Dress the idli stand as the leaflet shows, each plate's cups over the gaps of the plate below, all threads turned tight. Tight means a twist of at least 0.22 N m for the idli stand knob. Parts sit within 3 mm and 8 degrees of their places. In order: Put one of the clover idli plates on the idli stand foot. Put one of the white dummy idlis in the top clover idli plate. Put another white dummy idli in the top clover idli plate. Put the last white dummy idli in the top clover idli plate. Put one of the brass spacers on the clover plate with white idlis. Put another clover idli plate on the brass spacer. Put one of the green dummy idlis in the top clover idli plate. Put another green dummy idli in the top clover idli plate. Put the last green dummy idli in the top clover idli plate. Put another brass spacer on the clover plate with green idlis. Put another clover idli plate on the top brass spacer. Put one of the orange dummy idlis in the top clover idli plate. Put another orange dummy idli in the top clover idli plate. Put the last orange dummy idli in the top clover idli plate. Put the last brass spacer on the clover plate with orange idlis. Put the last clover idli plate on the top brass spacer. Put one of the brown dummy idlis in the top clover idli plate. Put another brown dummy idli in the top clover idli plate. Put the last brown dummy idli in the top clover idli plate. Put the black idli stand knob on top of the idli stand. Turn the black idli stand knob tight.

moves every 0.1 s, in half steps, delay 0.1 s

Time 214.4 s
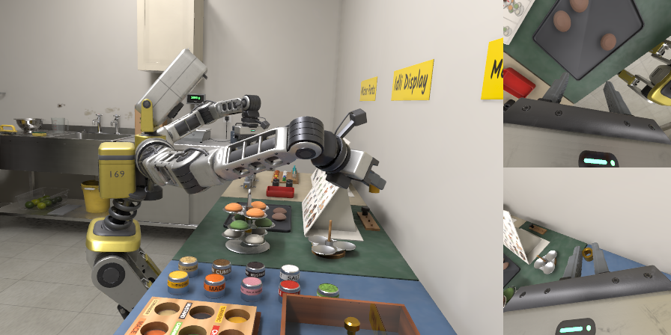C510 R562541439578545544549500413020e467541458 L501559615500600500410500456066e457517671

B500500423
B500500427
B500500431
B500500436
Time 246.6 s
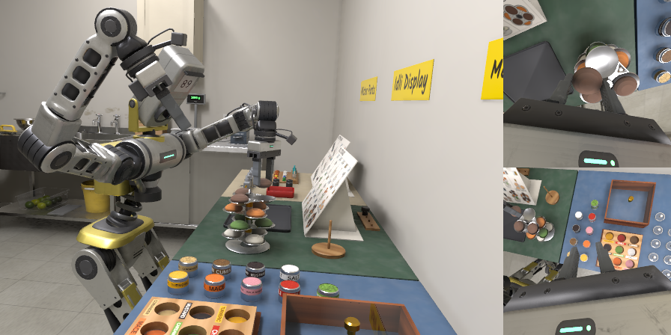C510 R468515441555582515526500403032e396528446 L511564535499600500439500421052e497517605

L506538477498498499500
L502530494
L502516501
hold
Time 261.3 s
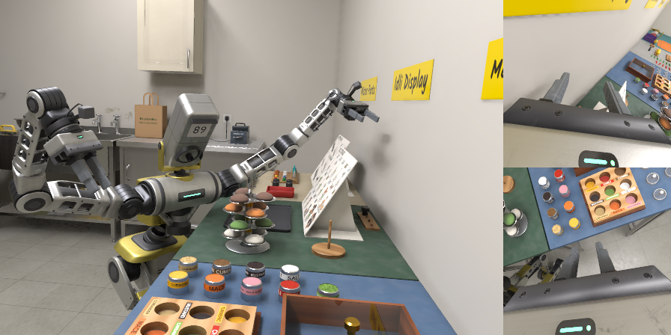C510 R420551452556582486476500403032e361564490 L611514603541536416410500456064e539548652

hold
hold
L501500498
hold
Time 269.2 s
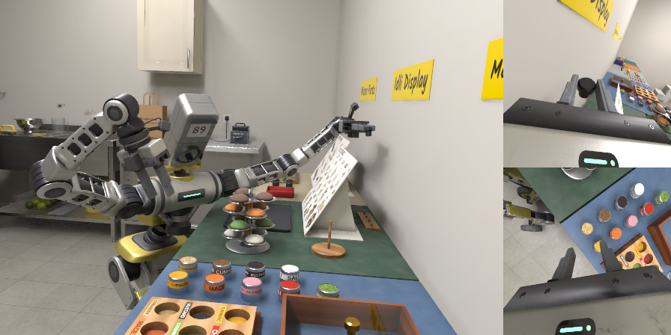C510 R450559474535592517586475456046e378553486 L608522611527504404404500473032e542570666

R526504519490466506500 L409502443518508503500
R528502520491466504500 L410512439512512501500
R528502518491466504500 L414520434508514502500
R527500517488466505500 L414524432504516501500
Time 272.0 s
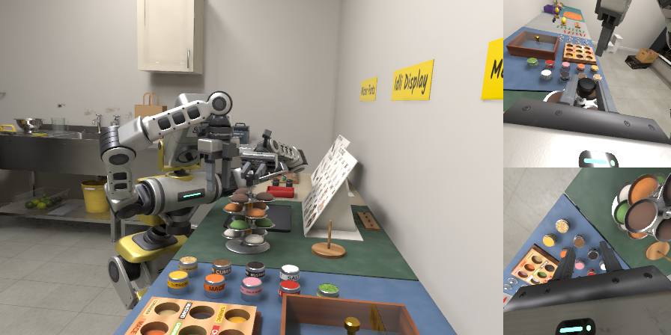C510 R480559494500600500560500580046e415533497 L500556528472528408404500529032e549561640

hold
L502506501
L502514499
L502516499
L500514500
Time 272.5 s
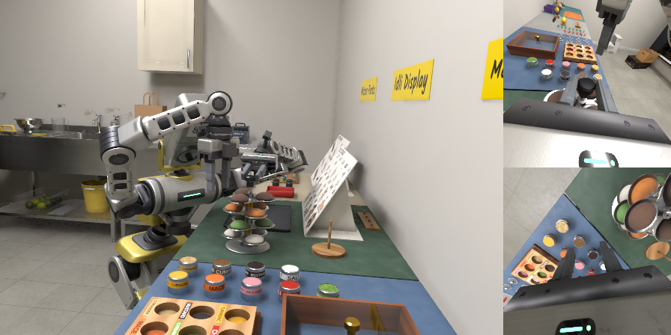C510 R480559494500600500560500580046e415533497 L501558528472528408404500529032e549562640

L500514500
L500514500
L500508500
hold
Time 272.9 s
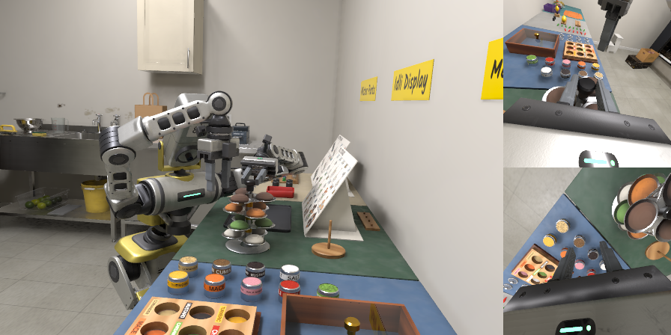C510 R480559493500600500560500580046e415533497 L501561528472528408404500529033e549563641

hold
hold
L502500501500498500512
hold
L500500500
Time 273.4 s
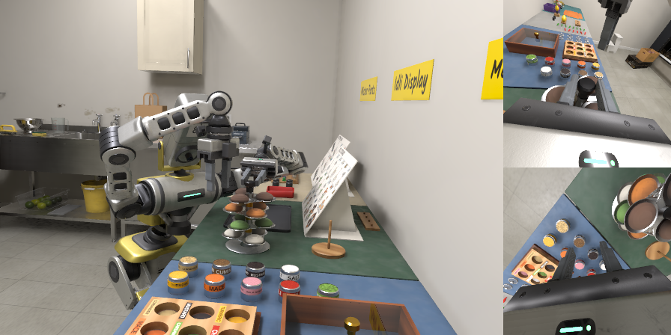C510 R480559493500600500560500580046e415533497 L501561528472528408404501529045e549563641

hold
hold
R510496517500496500500 L505494514
R521494537500488500500 L510486532
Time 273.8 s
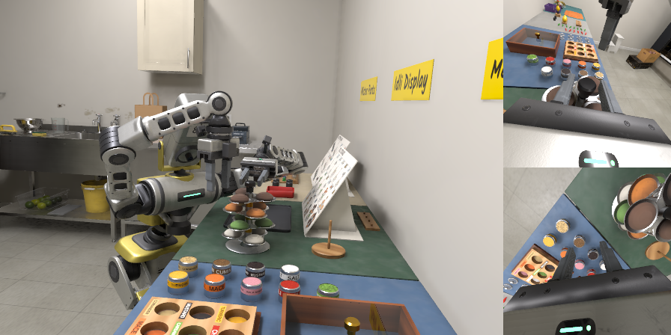C510 R480559494500600500560500580046e415533497 L501561528473528408404500528044e549563641

R536490561500482500500 L517478554499502502500
R546486576500478500500e545484534 L523476570
R551484588500474500500e552482545 L531480580500504500500
R553484590500472500500e556486548 L534484585500506500500
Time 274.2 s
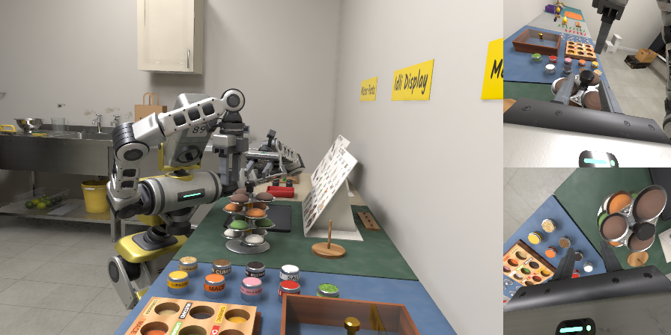C510 R490555510500600500545500589046e425530505 L506556543471527408405500530044e547569656

R550486587500474500500e557490550 L535488586500508500500
R547490582500476500500e553494549 L536490584500510500500
R538500562500482500500 L535490579502508501500
R523514537500488500500 L533490573502508501500
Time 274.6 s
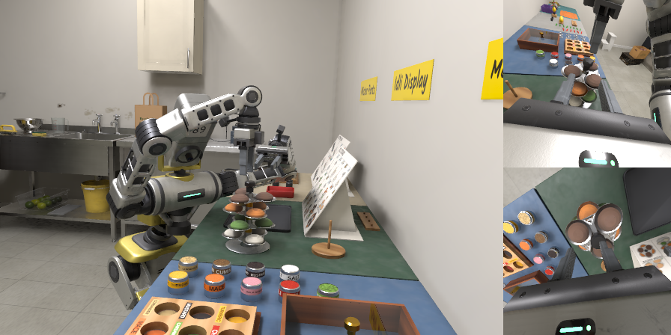C510 R500554528499600500528501596046e436529515 L514553562466527410406500535044e540577672

R510514517 L525494556
L519496540500504500500
L511498521
hold
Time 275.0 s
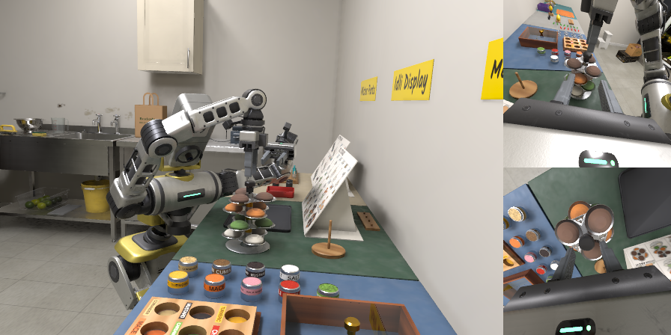C510 R501555530500600500526501597046e437529515 L518552571463527411408500538044e535580678

hold
R500500500
R500502500
R500514500
R501530498
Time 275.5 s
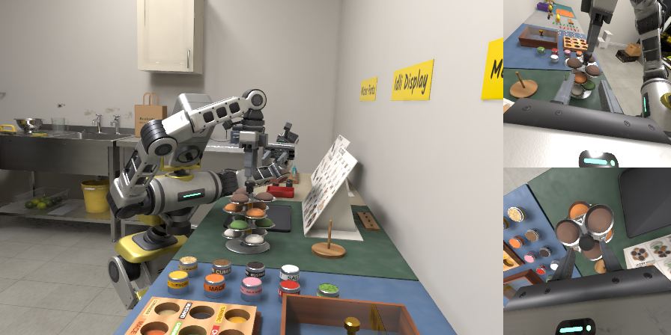C510 R501557530500600500526500597046e437529514 L518552571463527411408500538044e535580678

R501538498
R500534500
R500520500
hold
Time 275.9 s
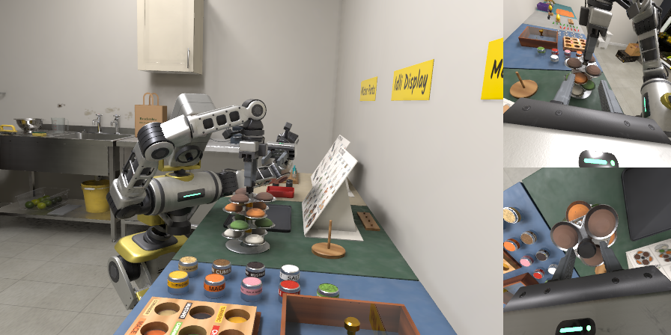C510 R502563530500600500526500597046e436531511 L518552571463527411408500538044e535580678

hold
R500500500
R500500500500500500460
R500500500500500500460
R500500500500500500465
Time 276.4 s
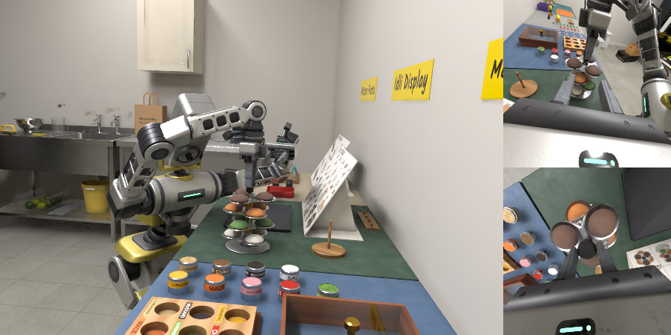C510 R502563530500600500526500597033e436531511 L518552571463527411408500538044e535580678

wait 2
R500502500
R500502500500502500500
R500504500500536500500e492492506
R500504500500580500500
R500504500500604500500e487480519
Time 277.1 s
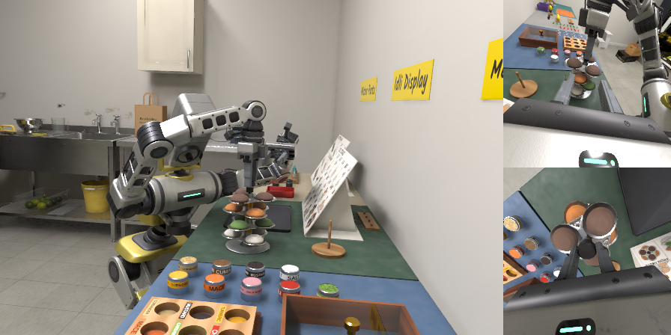C510 R502563530500600500552500585033e435530512 L518552571463527411408500538044e535580678

R500504500500610500500
R499504502500610500500
R499504502500610500500e487480526
R499504502500610500500
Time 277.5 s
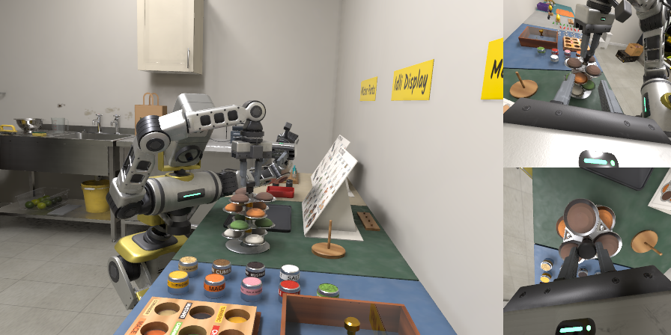C510 R501563530500600500595500530033e433527515 L518552571463527411408500538044e535580678

R501502502500610500500
R501502502500610500500e492482531
R501502502500610500500
R502502501500610500500e495490519
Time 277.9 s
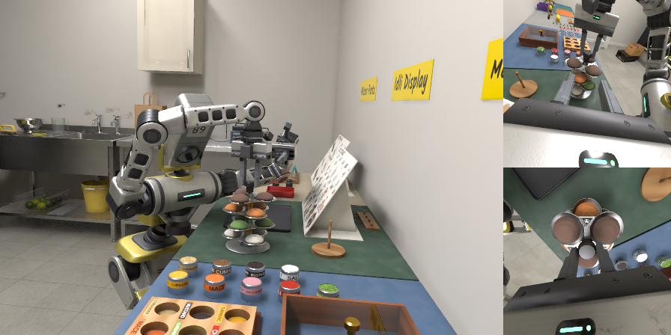C510 R501564530500600500587500450033e431523522 L518552571463528411408500538044e535580678

R502502501500610500500e498498506
R502502501500610500500e500500500
R502502501500608500500e499500502
R502502501498608499500e500500500
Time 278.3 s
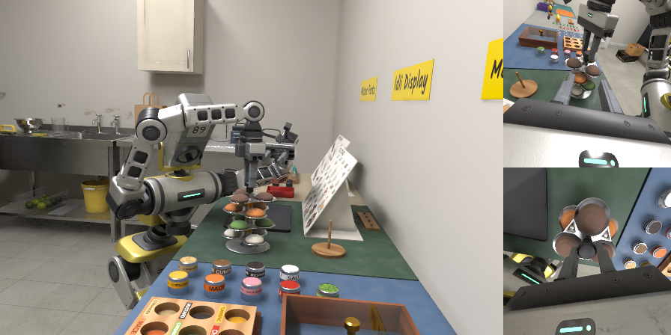C510 R501564530500600500512500401033e430521524 L518552571463527411408500538044e535580678

R502502501500610500500e502502499
R502502499500610500500e502500501
R502502499500610500500e501498502
R502502499500610500500e502500501 L500500500
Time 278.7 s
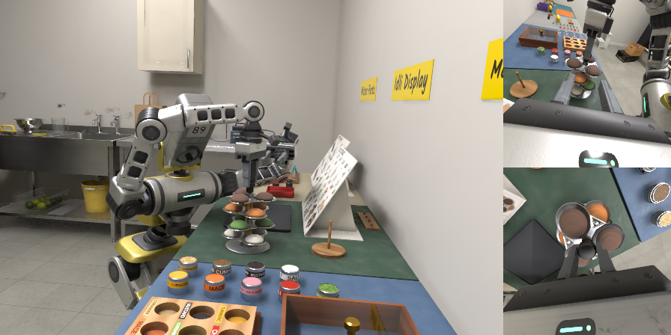C510 R501564530500600500444500417033e430521524 L518552571463527411408500538044e535580678

R502502499500610500500e502502499
R502502499500608500500e502502499
R502502499500608500500e502500501
R501502498500610500500e502500501
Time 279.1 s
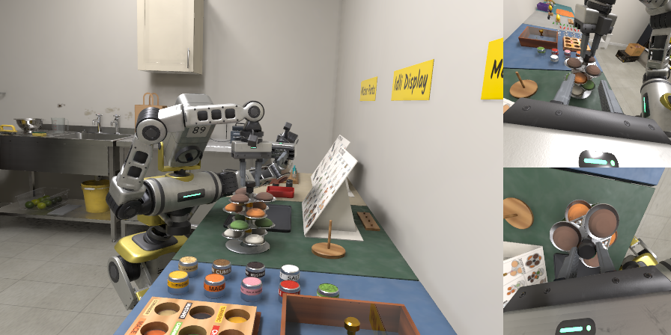C510 R501564530500600500400500495033e430521524 L518552572463527411408500538044e535580678

R501502498500610500500e501500496
R501502498500610500500e502500499
R501502498500610500500e501498502
R501502498500610500500
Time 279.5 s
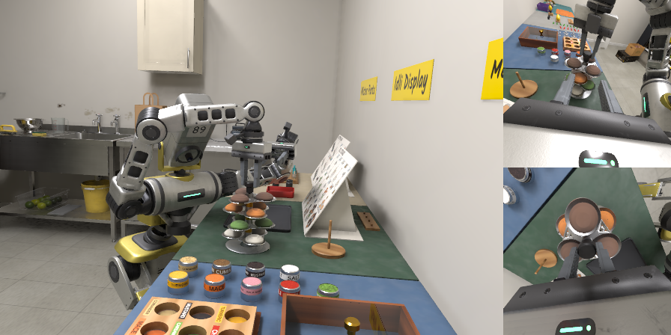C510 R501564530500600500422500562033e430521524 L518552571463527411408500538044e535580678

R501502498500606500500
R501502498500572500500
R500502500500528500500
hold
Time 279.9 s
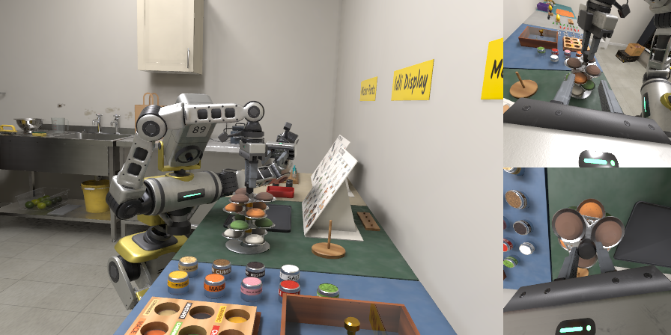C510 R502564530500600500473500596033e430520528 L518552571463527411408500538044e535580678

hold
R500500500500500500513
hold
hold
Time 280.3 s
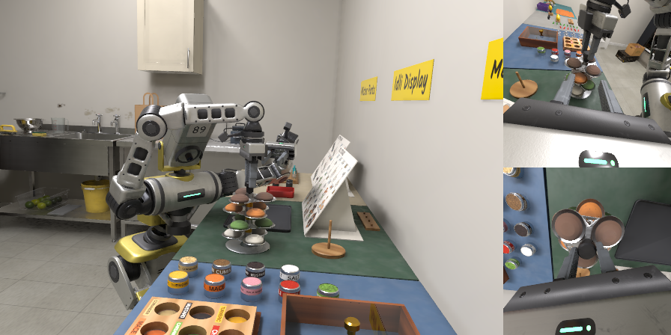C510 R502564530500600500475500597046e430519528 L518552571463527411408500538044e535580678

R498500499
R500500500500482500500
R500500500500442500500
R500500500500408500500
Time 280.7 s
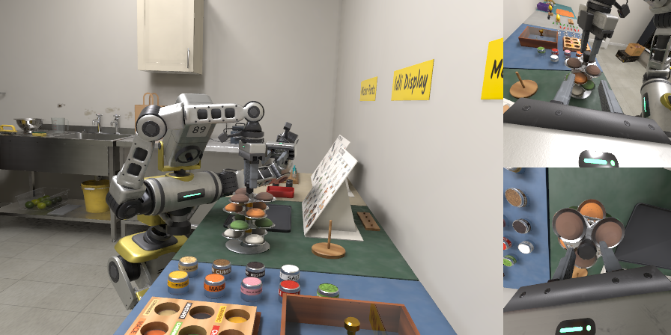C510 R502564530500600500464500593046e430520528 L518552571463527411408500538044e535580678

R500500500500394500500
R500500500500394500500
R500500500500394500500e507514475
R500500500500394500500
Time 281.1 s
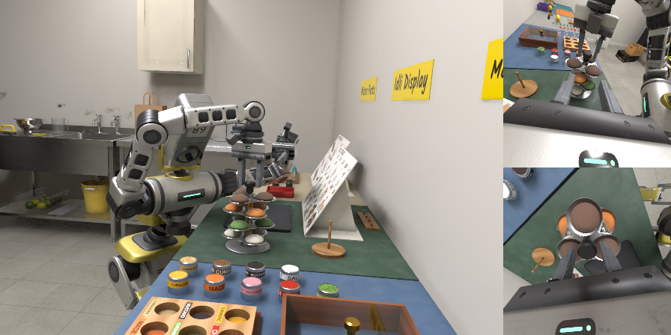C510 R501564530500600500409500541046e431523521 L518552571463527411408500538044e535580678

R500500500500394500500
R501500498500394500500
R500500500500394500500
R500500500500394500500
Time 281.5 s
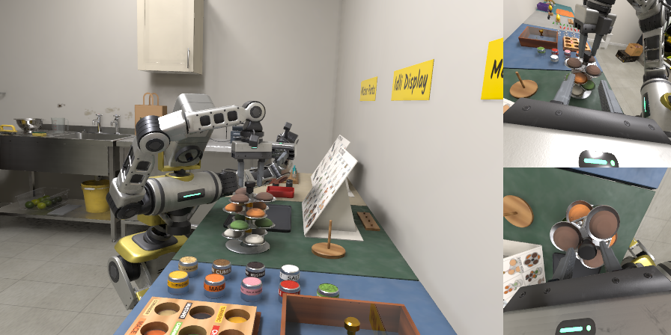C510 R501564530500600500407500462046e433527515 L518552571463527411408500538044e535580678

R500500500500392500500e510516484
R500500500500392500500
R499500502500394500500
R500500500500394500500
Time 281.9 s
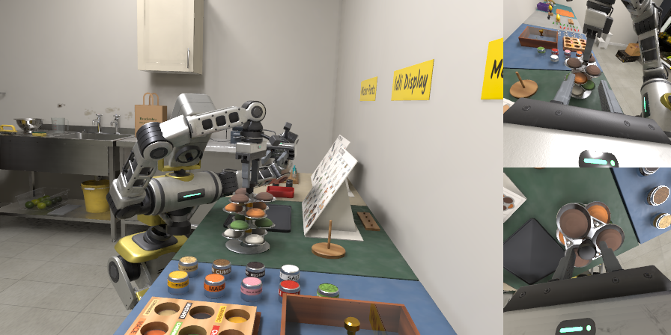C510 R501564530500600500464500407046e435531511 L518552571463527411408500538044e535580678

R500500500500394500500e509514490
R500500500500394500500e502502499
R500500500500394500500e499496502
R500500500500394500500e500500500
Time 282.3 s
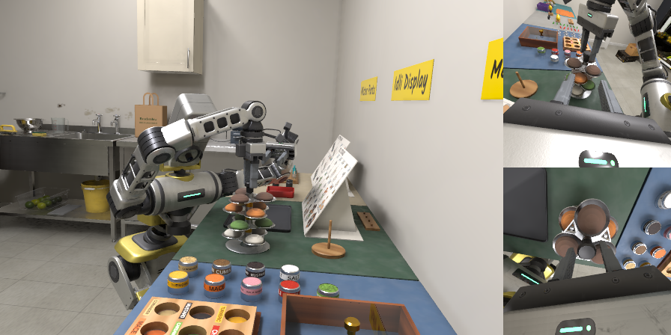C510 R501564530500600500550500414046e437533509 L518552571463527411408500538044e535580678

R500500500500394500500e500502500
R500500500500392500500e500502500
R500500500500392500500e499498502
R500500500500394500500e500498500
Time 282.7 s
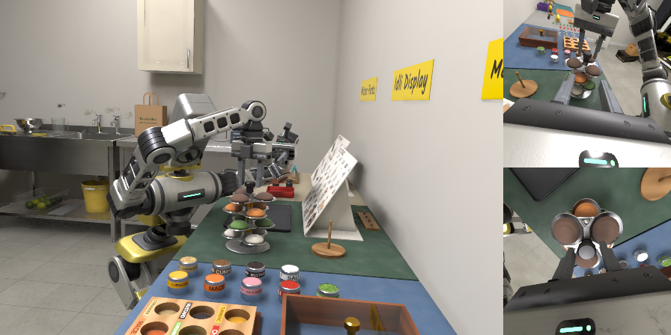C510 R501564530500600500595500467046e437534509 L518552571463527411408500538044e535580678

R500500500500394500500e499498502
R500500500500394500500e501502498
R500500500500394500500e500502500
R500500500500410500500
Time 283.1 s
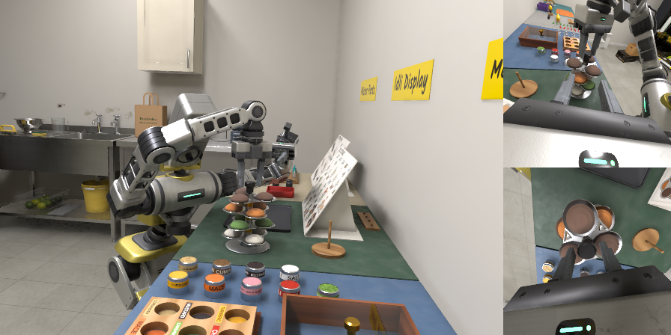C510 R501564530500600500584500554046e437534509 L518552571463527411408500538044e535580678

R500500500500450500500
hold
hold
R500500500500500500460
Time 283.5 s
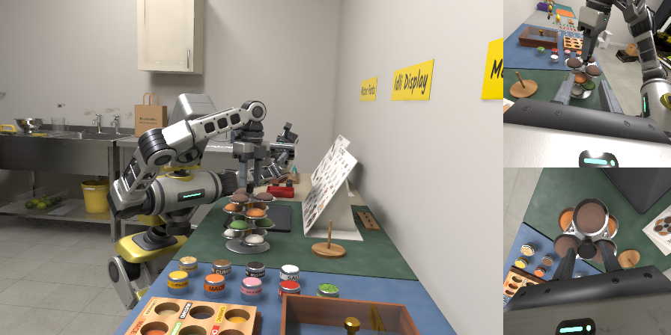C510 R501564530500600500570500571046e438535508 L518552571463527411408500538044e535580678

R500500500500500500460
R500500500500500500462
hold
R500500500500504500500
R500500500500538500500
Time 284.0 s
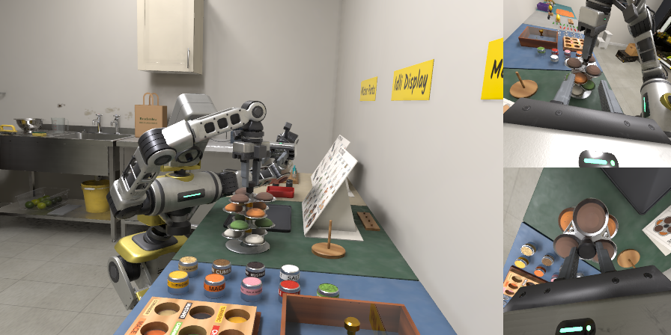C510 R501564530500600500570500571033e438535508 L518552571463527411408500538044e535580678

R500500500500578500500e488482513
R500500500500600500500
R500500500500606500500
R500500500500608500500e489478518
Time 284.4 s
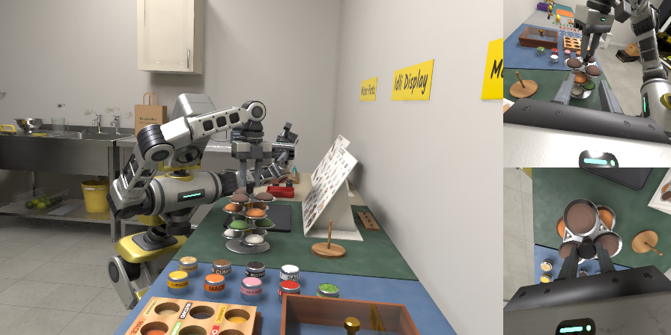C510 R501564530500600500595500530033e436532510 L518552571463527411408500538044e535580678

R502500501500606500500
R502500501500606500500
R502500501500606500500e490480524
R502500501500608500500
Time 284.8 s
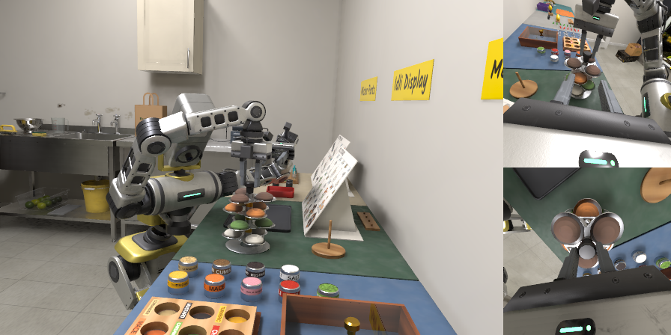C510 R501564530500600500588500452033e434528514 L518552571463527411408500538044e535580678

R502500501500608500500
R502500501500606500500
R502500501500606500500e492482531
R502502501500606500500
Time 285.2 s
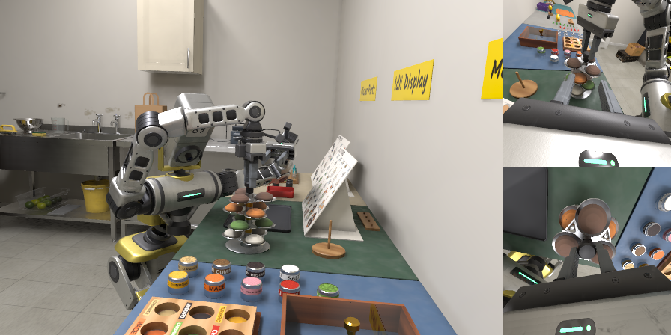C510 R501564530500600500526500403033e432524519 L518552571463527411408500538044e535580678

R502502501500606500500e497492518
R502502499500606500500
R502502499500608500500e500498506
R502502499500608500500e501502496
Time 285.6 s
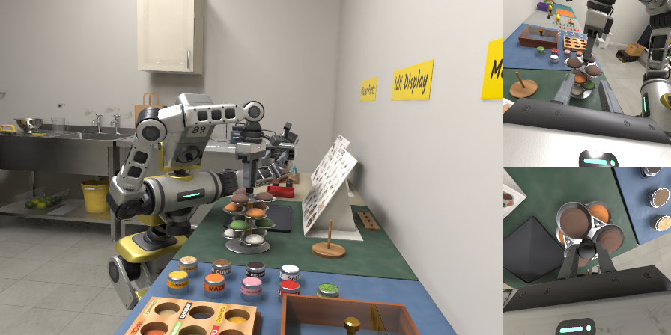C510 R501564530500600500448500414033e430521525 L518552571463528411408500538044e535580678

R502502499500606500500e502502494
R502502499500606500500e501502496
R502502499500606500500e500500500
R501502498500606500500e501502498
